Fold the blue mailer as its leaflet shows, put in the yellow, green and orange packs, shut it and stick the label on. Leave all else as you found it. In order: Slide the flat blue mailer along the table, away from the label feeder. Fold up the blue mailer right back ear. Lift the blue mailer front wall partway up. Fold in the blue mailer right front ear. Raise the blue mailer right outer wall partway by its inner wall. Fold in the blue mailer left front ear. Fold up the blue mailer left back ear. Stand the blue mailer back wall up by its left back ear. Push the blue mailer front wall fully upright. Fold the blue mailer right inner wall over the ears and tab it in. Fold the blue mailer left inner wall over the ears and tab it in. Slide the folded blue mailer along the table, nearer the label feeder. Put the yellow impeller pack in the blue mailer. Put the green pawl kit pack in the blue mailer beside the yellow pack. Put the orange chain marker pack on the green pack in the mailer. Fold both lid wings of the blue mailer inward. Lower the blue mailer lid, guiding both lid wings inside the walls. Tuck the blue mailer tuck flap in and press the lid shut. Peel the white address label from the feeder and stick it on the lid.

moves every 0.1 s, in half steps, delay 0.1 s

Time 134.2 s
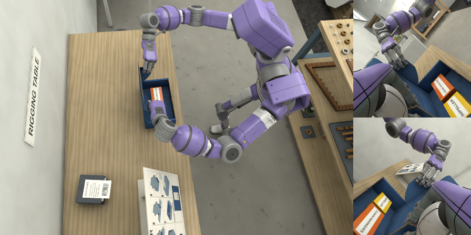C566 R484762434473591468518472406006t515531624i521550626m504553625r487561622e543749514 L493762380464591521514527405001t515465624i521450624m504448625r487434621e574755331

R554534493486514544500t503529489i498484493m500495497r501496499 L548536527500486547500t503471487i499513493m500509495
R552542503487504549500t504530486i498483491m500493496 L552542515496498548500i499514493m501509495r500503499
R550548505489500549500t504529487i497482491m500493497 L549550511493500550500i498515492
R544552504494496548500t504529487i495481490m500493497r500498499 L541554507491504549500
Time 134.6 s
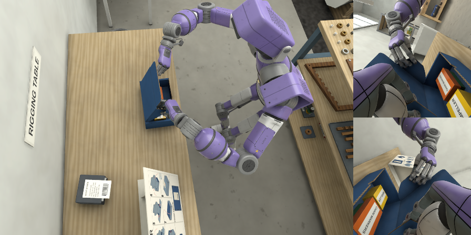C566 R494770434441572463522470407000t515537623i522548625m504551624r488557621e560758529 L503770384433572516510530405000t515462623i518450624m505450624r487438620e596769324

R535556508498492546500i496480490 L536558500486508546500i501516492r500501500
R528560513502490547500 L531564497480510545500
R520560514506490548500 L525566496478510543500
R514554511505492541500 L517558493481508537500
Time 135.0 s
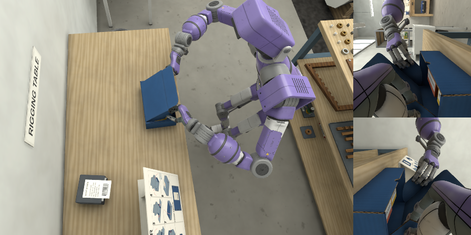C566 R500782436422547460536482409000t514537623i522548625m503551624r488556620e572763536 L509781383413547513496518402000t515462623i521450624m506449625r487439620e614775323

R507532505504494523500 L507536493488504520500
L500514498
Lt505476489m499511495r500501500
R498500502500500498500
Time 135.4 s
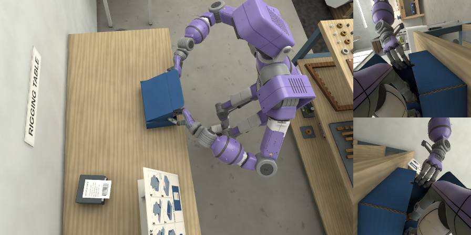C566 R501785437418539458540487409000t514537623i522549625m503551624r488556620e574764536 L510785383409539512493513401000t515461623i521449624m505448625r487439620e617777324

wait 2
Rt503518493i498487494m501495498
R500498502t501503499i500498499m500499500
R500496502t500499500i500501500m500501500r500501500
Rt500498500i499501500m500501499r500502500
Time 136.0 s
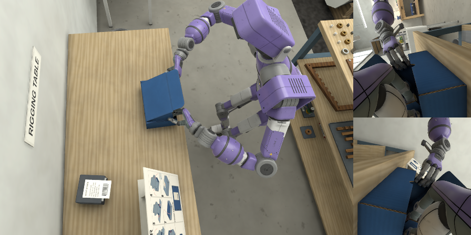C566 R501785437418539458540487409000t514537623i523550626m503552625r488556620e575764537 L510785383409539512492513401000t514461623i521450624m502449625r487440620e617777324

R498494500t500498500i499501500m500502499r500503500
R504492501t500498500i499501500m500502500r500503500e495488505
R527482507t500493500i500510499m500508500r500508501
R550472515t501488501i500519499m500513501r500511501 Lm503512494r501501500
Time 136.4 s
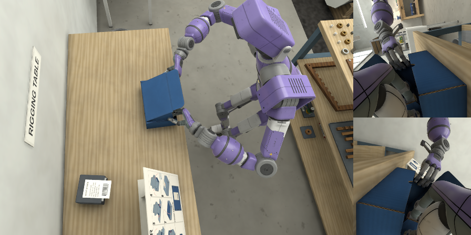C566 R503783438418539458540487409006t514533624i521554626m503556624r488561620e575761539 L510785383409540512492513401000t514461623i521450624m502449625r487440620e617777324

R547474522t501484500i500520499m500513500r500517502
R527484529t501482501i499520500m501514501r500519501
R509494540t500481500i499517500m501516501r500522501e526462527
R499498553500500498500t500481500i500517500m501517501r500520500e537478523
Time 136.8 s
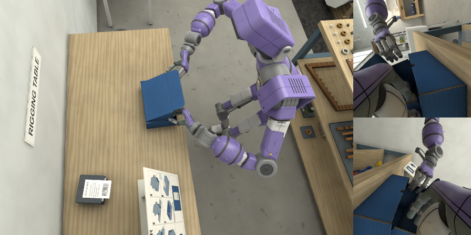C566 R510779443418539458540487409042t515516624i521576625m504571625r488580622e581752546 L510785383409539512493513401000t515462623i521450624m509449625r488441620e617777324

R496496560t500482500i500517500m500519501r500517499
R498484557502500488500t501486500i500517500m500521500r500517499
R501468553503500474500t501486499i500514500m500521500
R504454533503502462500 Lt505476489m497512493r500501500
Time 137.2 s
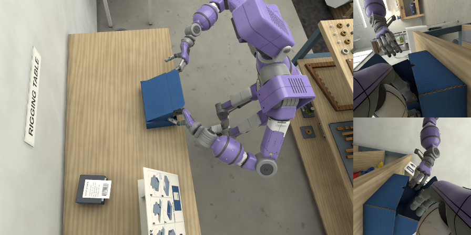C566 R510777455421545459539485409087t515495625i521598625m504596626r488603621e587744550 L510785383409539512493513401000t515462623i521450624m508449625r488441620e617777324

R509450508504502454500t500495499i500505499m500507499
R509448495505502450500
R507448493505502448500
R508450491505502450500
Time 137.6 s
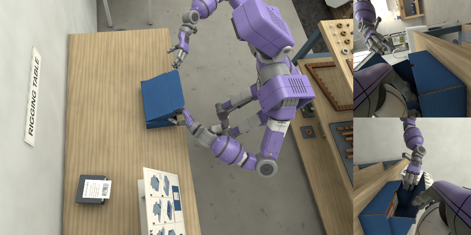C566 R513767458441571462531476408096t515488623i521605625m504606625r488607621e581739550 L510785382409540512493513401000t515461623i521450624m506449625r488442620e617777324

R508448491505504450500
R508448489505502448500
R508452489505502448500
R507454485505502448500 Lt506477490r500501500
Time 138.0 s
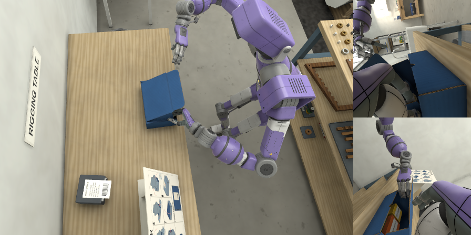C566 R515756456471589466519470406096t515488623i521605625m504606625r488607621e569743543 L510785382409540512493513401000t515462623i521450624m506449625r488442620e617777324

R505458481505502450500
R505466470505502450500
R505476462505502450500
R503486446505502450500
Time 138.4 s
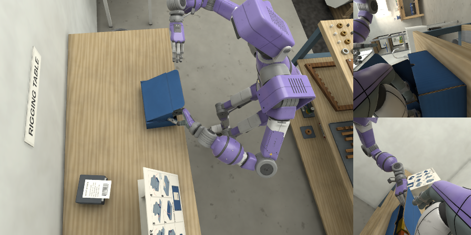C566 R518748451507595469505469405096t515488623i521605625m504606625r488607621e555744532 L510785382409540512493513401000t515462623i521450624m506449625r488442620e617777324

R502500429507502450500e446502440
R503512415505502450500 Lt507477489m499513492r500501500
R500520405505504450500
R500526398505504450500
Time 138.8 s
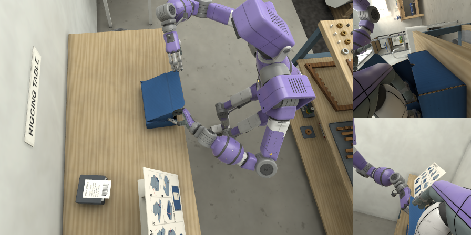C566 R520748435542587473493474404096t515488623i521605625m504606625r488607621e543746516 L510785382409540512493513401000t515462623i521450624m505449625r488443620e617777324

R501526401504502452500 Lt507477490m501512494
R501526399505502450500
R501526401504504452500e476518417
R502520431502504468500
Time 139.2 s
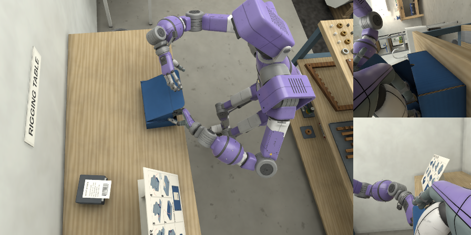C566 R522753413571566476483483403096t515488623i521605625m504606625r488607621e536751497 L510785382409540512492513401000t515462623i521450624m502449625r488444620e617777324

R501508474500502488500
hold
R500500502
hold
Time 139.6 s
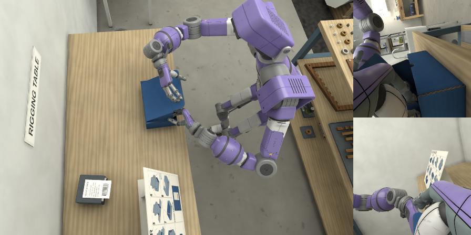C566 R522754407577558475480485403096t515488623i521605625m504606625r488607621e536752494 L510785382409540512492513401000t515462623i521450624m502450625r488444620e617777324

hold
R494510499
R490520496
R490520496
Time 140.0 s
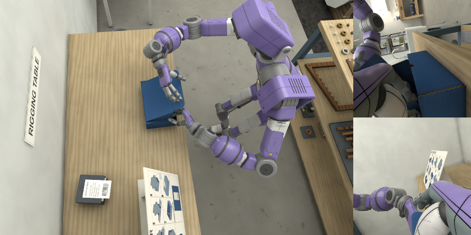C566 R521757406577559475480485403096t515488623i521605625m504606625r488607621e536752493 L510785382409540512492513401000t515462623i521450624m502450625r488444620e617777324

R490516498 Lt505481493i499513494m503510494r500501500
R492510499 L498500500t502493498i500505498m501504498r500501500
Lt500501500i500499500m499500500r500499500
L500498500m499499500r500498500
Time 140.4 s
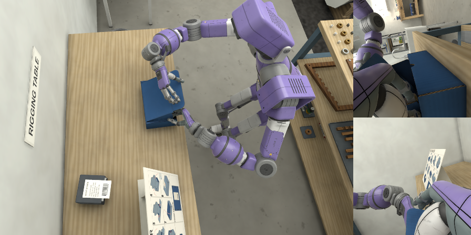C566 R520758406577559475480485403096t516488623i521605625m504606625r488607621e536753492 L510785382409540512492513401000t515463623i522449624m502449626r488444620e617777324

L500496500t500501500i500498500m499498500r500497500
L500496500t500502500i500498500m500498500r500496500
Rt499500500 L504494501t500505500i500494500m499494500r500495500
L528482503t500512501i500487501m500484501r500489501
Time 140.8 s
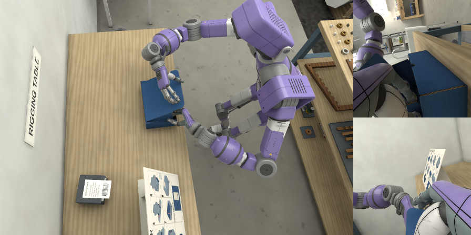C566 R520758406577559475480485403096t516488623i521605625m504606625r488607621e536753492 L510784382409540512492513401005t515466623i521446624m502446626r488440620e617777323

Rt498500500 L555472501t500516501i500483501m500486500r500484502
L555474487t500518501i500480501m501479500r500481501
L542484467t500519500i500480500m501486499r500486501
L526490433500500498500t500519500i500481500m501486500r500483501
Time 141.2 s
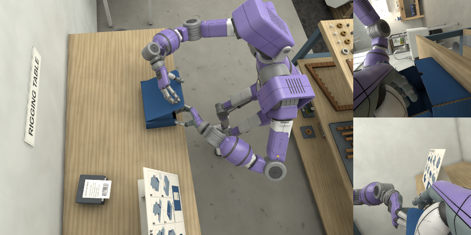C566 R520758406577559475480485403096t515488623i521605625m504606625r488607621e536753492 L522779378409540512492513401052t515489624i521421625m502422626r487419622e627769317

L516490409501500494500t500519500i500481500m502482500r500483500
L488476419504500476500t501515500i500482500m501479500r500479500
L452462447505498458500t500511499i499490500m501483499r500488499e430470482
L432456470507494450500t500505500i500493500r500493499e390498503
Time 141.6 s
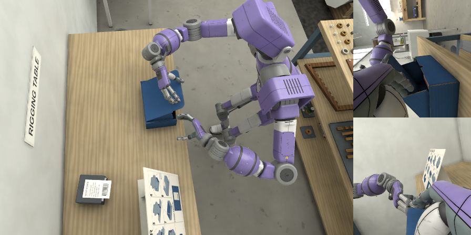C566 R520758406577559475480485403096t515488623i521605625m504606625r488607621e536753492 L517773363420558513497517402091t515507624i521401626m504401625r487398622e624761313

Rt499499500 L427458485507494448500t500501500i500498500r500500499e372510522
L418462502505494446500e352494533
L405466518505494446500r500501500
L403482544506496456500
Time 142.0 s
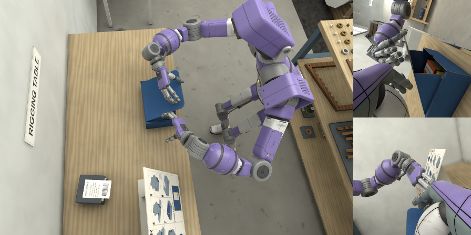C566 R520758406577559475480485403096t515487623i521605625m504606625r488607621e536753492 L502768363445582514507521403093t515507624i521399626m504399625r487398621e593760320

L409504569503496472500
Rt498500500 L414522586501498482500
L419530593500498488500
Rt498500500 L421534594501498492500
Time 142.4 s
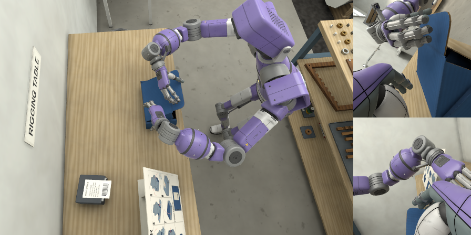C566 R520758406577559475480485403096t516488623i521605625m504606625r488607621e536753492 L482773383461591515513521403093t515507624i521399626m504399625r487398621e570756336

R500500500 L421534592501498492500
L428534585501498494500
Rt498500500 L441536573501498496500
L463546548500500498500
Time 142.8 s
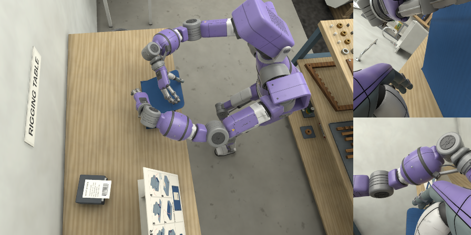C566 R520758406577559475480485403096t515488623i521605625m504606625r488607621e536753492 L468780400467593515515521403093t515507624i521399626m504399625r487398621e556751356

L488556524500500500500
L505562509
L511558504
L516544503
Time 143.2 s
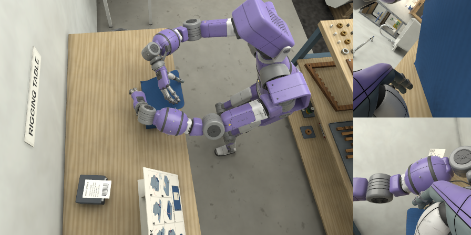C566 R520758406577559475480485403096t515487623i521605625m504606625r488607621e536753492 L469792402467593515515521403093t515507624i521399626m504399625r487398621e557756360

Rt498500500 L518520503
L514508500
hold
hold
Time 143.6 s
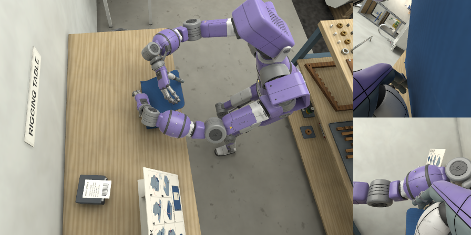C566 R520758406577559475480485403096t515487623i521605625m504606625r488607621e536753492 L471795402467593515515521403093t514507624i521399626m504399625r487398621e559759358

R506504501497500516500 Lt501501500
R512508502494500533500t497501500
R516512503493500539500
R516516503491500539500 Lt502500500
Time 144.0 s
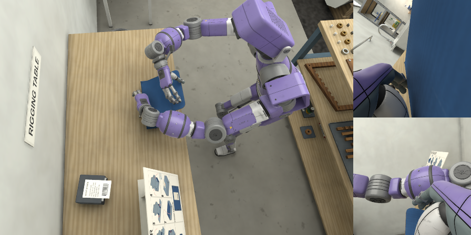C566 R522760406564572473483479404096t516488623i521605625m504606625r488607621e538753497 L471794402467593515515521403094t514508624i521399626m504399625r487398621e559759358

R513522504487502538500
R511526506484506536500 Lt502499500i500499500
R505524507477508528500t494501500e531528544
R497524508471510525500
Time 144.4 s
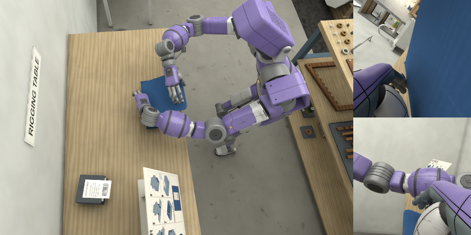C566 R524765407543582461486464408096t520487623i521605625m504606625r488607621e543758506 L471794402467593515515521403093t514507624i520398625m504399625r487398621e559759358

R486528510471516517500t491502499 Li501501500
R476532510472520509500t488503500 Lt503501500
R466532508477522506500
R460530505481524503500
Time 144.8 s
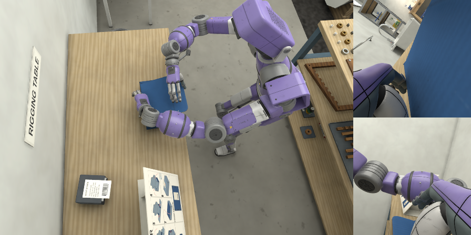C566 R520771408527575440475445420096t531482621i521605625m504606625r488607621e552767513 L470794402467593515516521403092t514508624i518401626m504399625r487398621e559759358

R453526502488522500500t479507501
R447520499494518501500t474511502 Li504497499
R450512497503510515500t470514504 Lt505500501i505496499
R464506498512500526500t478511501 Li505496499
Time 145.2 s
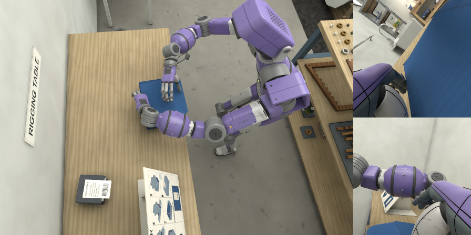C566 R511775408518575436467443424096t512490623i521605625m504606625r488607621e554769513 L471795402468593515515521403093t516508624i520399625m504399625r487398621e559759358

R480504499513498529500t488506499 Lt503500500i504498499
R486504500515496531500t492504499 Li504499500
R488504498517496529500t489505499 Lt501500500
R493506495519496528500t486505499
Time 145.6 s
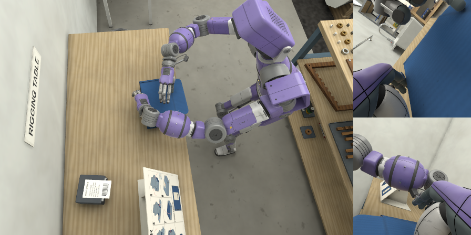C566 R507776408500585447481448416096t507494623i521605625m504606625r488607621e551765513 L471794402467593515515521403094t518508624i523397625m504399625r487398621e559759358

R499510492526496525500t487502498 Lt499500500
R508512487530498524500t497499499 Lt498500500i501501500
R514514488533500520500t501498500 Lt498500500i501501501
R518516491532502512500t504499500e475470481 Lt498500500i500502501
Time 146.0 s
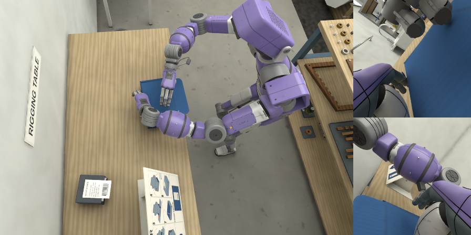C566 R509780406487594469489467406096t501494622i521605625m504606625r488607621e546760510 L471795402467593515515521403095t516508624i523396625m504399625r487398621e559760358

R522518492535502500500t506499501
R525522494536502492500t507499501 Li499504501
R521526496535502484500t507498501 Li499500500
R515528495532502481500
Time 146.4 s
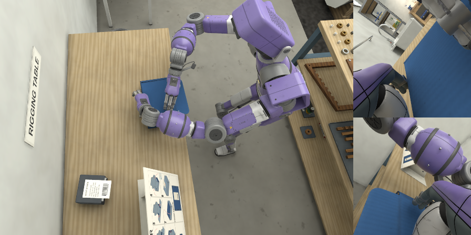C566 R513785406494600495486494401096t506493622i521605625m504606625r488607621e540755503 L471795402467593515515521403092t515508624i522401626m504399625r487398621e559759358

R509518495520502487500 Li500497498
hold
Rt503497500 Li500498498
Li500495497
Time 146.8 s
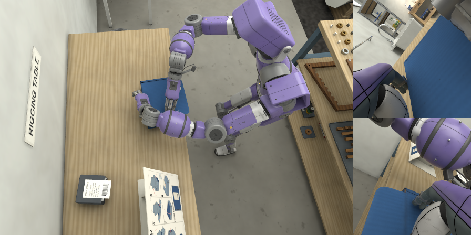C566 R514785406496600499485499401096t510492623i521605624m503607624r488607621e538753499 L471795402467593515515521403092t515508624i521402627m504399625r487398621e559760358

R502512500t502496500m501499502 Li500494497
Rt501498500 Li500492496
R502508500t502498500m502500502 Li500491495
R504484501t503499500 Li500490495
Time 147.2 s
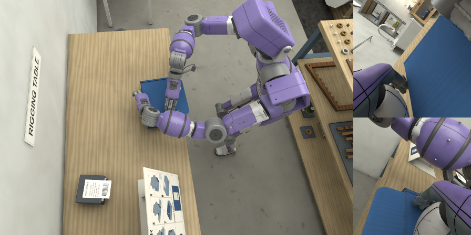C566 R514785406496600499485498401096t512488623i521605624m503607625r488607621e538753500 L471795402467593515515521403095t515508624i521397625m504399625r487398621e559760358

R508454501 Li500499499
R512426500t502500500m501499501 Li500504502
R518418503499498494500m500499500 Li500507503
R521428506492498478500m499500499
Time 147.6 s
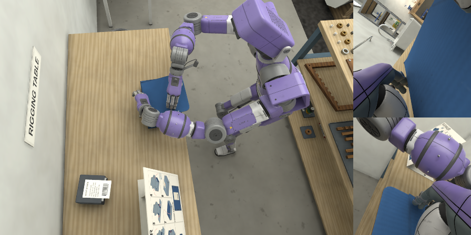C566 R517769407500600499486499401096t515488623i521605624m505606626r488607621e536747498 L471794402467593515515521403094t515508624i521398625m504399625r487398621e559759358

R519440509487496459500m499500499 Li500502501
R517456509483496448500
R517474507481496444500
R517482509480494442500
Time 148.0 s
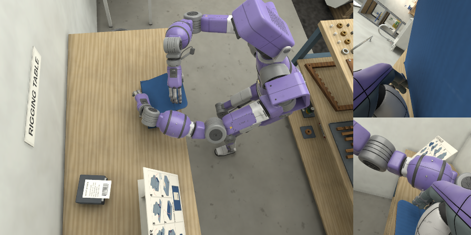C566 R523760408539591487487491401096t515488623i521605624m504606625r488607621e536748498 L471795402467593515515521403093t515508624i521399626m504399625r487398621e559759358

R515484509480494442500
R515486507479496444500e509530495
R515486505481496446500
R511492506490498466500
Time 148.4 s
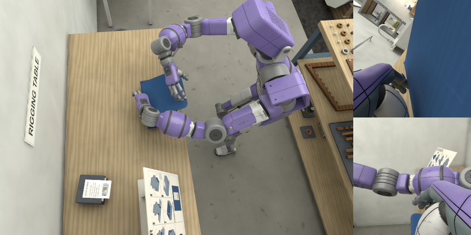C566 R527756409570568478486483402096t515488623i521605624m504606625r488607621e538755497 L471795402467593515515521403093t515508624i521399626m504399625r487398621e559760358

hold
R500500500500500500500
hold
hold
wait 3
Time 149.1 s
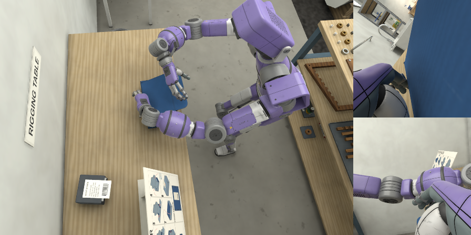C566 R528756409573565477485482403096t515488623i521605624m504606625r488607621e539756497 L471795402467593515515521403093t515508624i521399626m504399625r487398621e559760358

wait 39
R498500500498500502500
R490496498491504515500
R482494499485506530500
R478494500481508537500
R478494498481508537500
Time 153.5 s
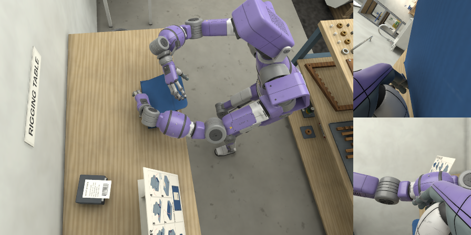C566 R525755409562573470486472405096t515488623i521605624m504606625r488607621e540757499 L471795402467593515515521403093t515508624i521399626m504399625r487398621e559760358

R478494498481506537500
R480496499479506537500
R484500499482506531500
R491506503485506526500
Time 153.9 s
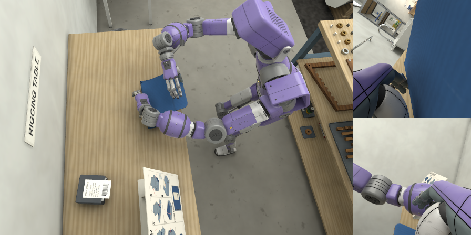C566 R519755408536581454492454412096t515488623i521605624m504606625r488607621e542760503 L471795402467593515515521403093t515508624i521399626m504399625r487398621e559760358

R503522505487504518500
R515536507488502512500
R521542508488502508500e536532529
R521548510488504508500
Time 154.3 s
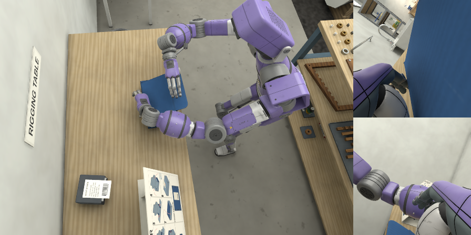C566 R521761409525580445495445417096t515488623i521605624m504606625r488607621e549766508 L471795402467593515515521403093t515508624i521399626m504399625r487398621e559760358

R521552510488502510500
R517554509488502510500
R513552506486502512500t500499500
R511554508485502514500
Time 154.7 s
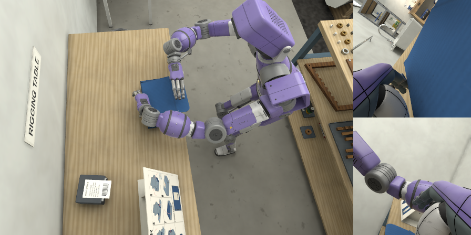C566 R524771410519577439498438422096t515488623i521605624m504606625r488607621e558775512 L471795402467593515515521403093t515508624i521399626m504399625r487398621e559759358

R501554506483502513500
R487550504483500513500
R474534497490500512500t500499499
R471518493496500510500
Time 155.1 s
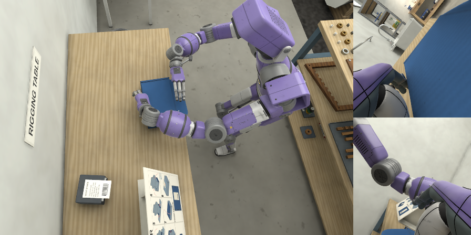C566 R523781411510570430504429430096t517489624i521605624m504606625r488607621e565782510 L471794402467593515515521403093t515508624i521399626m504399625r487398621e559759358

R497490493504498499500t496498498
R525466496515498486500t492498499
R533440496525498476500t492500500e459450523 Li501500500
R527430495530496471500t495502501e443436512
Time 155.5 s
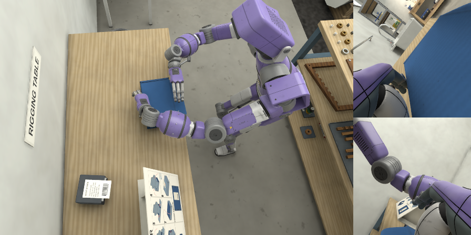C566 R525775411517576438499437422096t514488622i521605624m504606625r488607621e559776512 L471795402467593515515521403093t515508624i520399626m504399625r487398621e559759358

R523450496530494469500t499501501
R523472498526494468500t501499501 Li501500500
R514488500516496478500t502499500
hold
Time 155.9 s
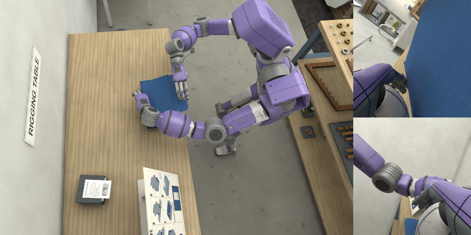C566 R530768411534581453491453412096t514488623i521605624m504606625r488607621e551767511 L471795402467593515515521403093t515508624i521399626m504399625r487398621e559760358

hold
hold
R487494494504500501500 Li501499499
R476488488506500503500
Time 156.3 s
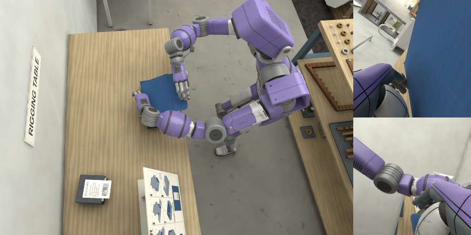C566 R529767410536582455491455411096t515488623i521605624m504606625r488607621e550766510 L471795402467593515515521403093t515508624i521399626m504399625r487398621e559760358

R475498490501502506500
R482510497494502509500 Li501499500
R482518501486506510500
R475522504479512506500
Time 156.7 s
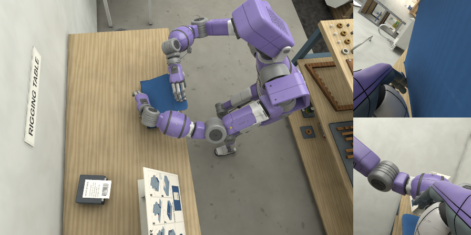C566 R524769409529581449491449414096t521487623i521605624m504606625r488607621e550767509 L471795402467593515515521403094t515508624i521399625m504399625r487398621e559760358

R468524507478518500500t494500500
R464522506483522495500t491501500
R463518502489520492500t488502500
R462516499493518491500t487504501 Lt501500500
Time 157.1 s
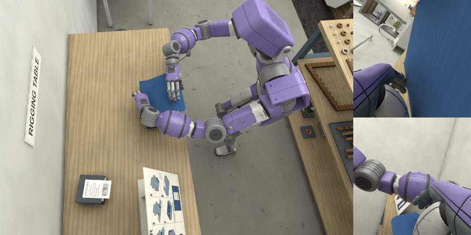C566 R518772409525574437477442422096t523485622i521605624m504606625r488607621e556773511 L471795402467593515515521403093t514508624i520399625m504399625r487398621e559759358

R462516497497516491500t485504501
R464514498499514494500t486504500
R478508500501508496500
Rt491503500
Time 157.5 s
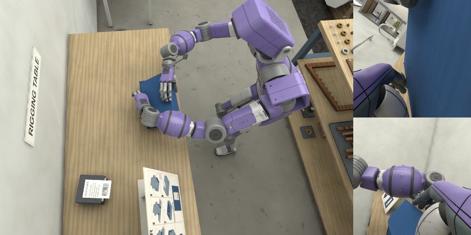C566 R512775409523572434466443425096t512488623i521605624m504606625r488607621e556774510 L471795402467593515515521403093t515507624i520399625m504399625r487398621e559759358

R496500501500500502500t494503500 Lt501500500
Li503500500
Rt497502500i500501500 Lt501500500
R496500501501498504500t498502500
